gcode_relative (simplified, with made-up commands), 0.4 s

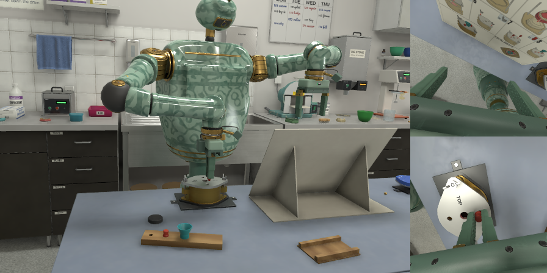R 361 -162 106, 0 0 -100, 97 -26 0, 12. L 383 240 296, 0 0 -100, 0 -100 0, 110. Base. Camera 1243 -685 443, -85 48 -20, 48 87 4

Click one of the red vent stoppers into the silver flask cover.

T1 G91 G1 X-0.3 Y-4.0 Z-11.1 A0.0 B0.0 C0.0 S7.0
